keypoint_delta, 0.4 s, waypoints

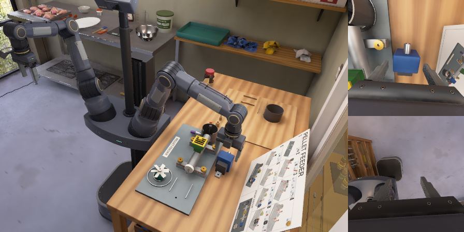R -669 660 1096, 0 100 0, -90 0 44, 70. L 276 825 779, 0 100 0, 85 0 -52, 85. Base. Camera 910, 3 62 78, 100 -5 0

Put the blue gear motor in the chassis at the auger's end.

R500500500 L499528499 B500500500
